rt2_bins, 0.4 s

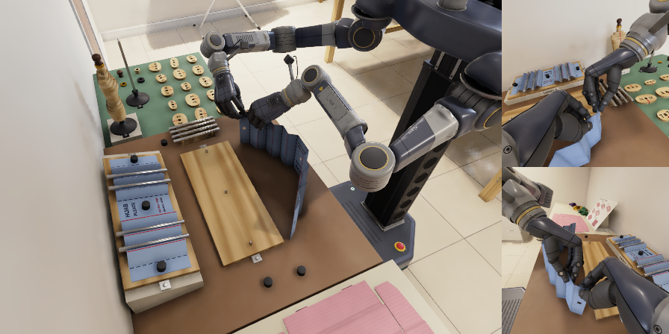R 514 -213 135, -37 31 -88, 48 87 11, 0, tips 15 42 124, 21 52 126, 5 53 124, -13 47 122, -27 50 109. L 484 -175 134, 12 -46 -88, -99 -5 -10, 0, tips 16 -43 124, 21 -55 126, 4 -50 125, -13 -48 121, -27 -49 109. Base. Camera 812 565 790, -26 -62 -74, -92 39 -1

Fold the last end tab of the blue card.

0 132 134 128 128 129 187 255 128 128 128 128 128 128 128 128 128 128 128 128 128 128 128 129 128 128 127 129 135 255 128 128 128 128 128 128 128 128 128 128 128 128 128 128 128 128 128 128
